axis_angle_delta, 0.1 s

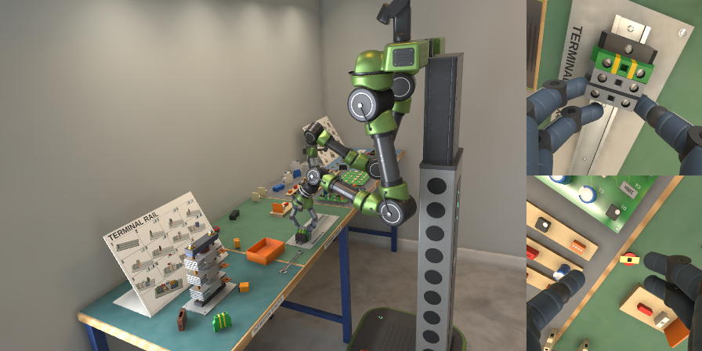R 515 -221 160, 0 0 -100, -64 77 1, 52, tips 0 -35 146, 12 34 147, -12 34 147. L 383 180 54, -1 1 -100, 97 23 -1, 29, tips 0 23 145, 12 -29 147, -12 -16 145. Base. Camera -297 1515 779, 52 -80 -31, -85 -51 -10

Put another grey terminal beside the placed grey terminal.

right position: 0.0 0.0 0.0; rotation: -0.95 0.29 -0.09 0.1; gripper: 5.2; thumb: 0.0 0.0 0.0; index: 0.0 0.0 0.0; middle: 0.0 0.0 0.0
left position: -0.1 0.0 -1.4; rotation: 0.15 0.96 -0.23 0.2; gripper: 1.4; thumb: 0.0 -1.2 -0.4; index: 0.0 1.5 -0.3; middle: 0.0 0.2 -0.1
base: 0.0 0.0 0.0
